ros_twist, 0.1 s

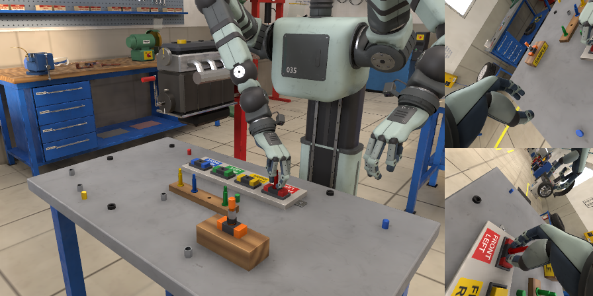R 407 108 47, 6 0 -100, 35 94 2, 17, tips 13 24 105, 19 49 105, 5 58 105, -8 34 51. L 434 349 154, -1 0 -100, -97 26 1, 34, tips 13 -16 104, 20 -62 105, 5 -63 105, -9 -34 55. Base. Camera 1074 538 411, -70 -63 -34, -67 74 0

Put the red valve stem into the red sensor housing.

right_twist: {linear: {x: 0.027, y: -0.018, z: 0.095}, angular: {x: 0.00, y: 0.00, z: 0.00}}
right_gripper: {position: 0.034}
right_thumb: {thumb_x: 0.000, thumb_y: 0.000, thumb_z: 0.000}
right_index: {index_x: -0.002, index_y: -0.048, index_z: 0.025}
right_middle: {middle_x: 0.000, middle_y: -0.019, middle_z: 0.011}
right_ring: {ring_x: 0.000, ring_y: 0.000, ring_z: 0.000}
left_twist: {linear: {x: 0.000, y: 0.000, z: 0.000}, angular: {x: 0.00, y: 0.00, z: 0.00}}
left_gripper: {position: 0.034}
left_thumb: {thumb_x: 0.000, thumb_y: 0.000, thumb_z: 0.000}
left_index: {index_x: 0.000, index_y: 0.000, index_z: 0.000}
left_middle: {middle_x: 0.000, middle_y: 0.000, middle_z: 0.000}
left_ring: {ring_x: 0.000, ring_y: 0.000, ring_z: 0.000}
cmd_vel: {linear: {x: 0.000, y: 0.000}, angular: {z: 0.00}}
